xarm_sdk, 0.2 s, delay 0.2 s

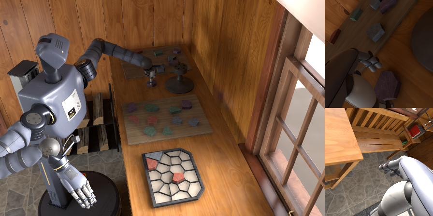R 404 -416 1086, 0 0 -100, 96 -29 0, 96, tips 15 -12 123, 21 106 124, 4 106 125, -13 107 122, -28 104 102. L 280 664 861, 0 0 -100, 19 -98 0, 68, tips 15 -5 125, 24 -87 125, 6 -88 126, -10 -40 66, -21 -39 60. Base. Camera 940 -1029 2143, -25 72 -64, 94 33 0
right.set_servo_cartesian([404.1, -415.8, 1086.2, 179.9, -0.1, 73.0])
right.set_gripper_position(850)
right.move_thumb(15.0, -12.0, 123.1)
right.move_index(21.1, 105.7, 124.2)
right.move_middle(4.0, 106.3, 125.3)
right.move_ring(-12.5, 106.7, 121.6)
right.move_little(-28.1, 104.4, 102.2)
left.set_servo_cartesian([280.1, 663.9, 860.7, -179.8, 0.1, 11.1])
left.set_gripper_position(600)
left.move_thumb(15.2, -4.6, 124.5)
left.move_index(23.8, -87.0, 125.1)
left.move_middle(6.2, -87.8, 125.6)
left.move_ring(-9.8, -40.1, 65.9)
left.move_little(-21.0, -39.3, 59.8)
base.move(0.0, 0.0, 0.0)

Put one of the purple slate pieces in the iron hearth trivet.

right.set_servo_cartesian([404.0, -415.9, 1086.2, 179.9, -0.1, 73.0])
left.set_servo_cartesian([279.2, 663.9, 841.4, -179.9, 0.1, 11.5])
left.set_gripper_position(486)
left.move_thumb(15.2, -10.7, 124.5)
left.move_index(23.9, -81.1, 125.6)
left.move_middle(6.2, -79.6, 125.6)
left.move_ring(-9.9, -40.4, 65.9)
left.move_little(-20.7, -39.3, 59.9)
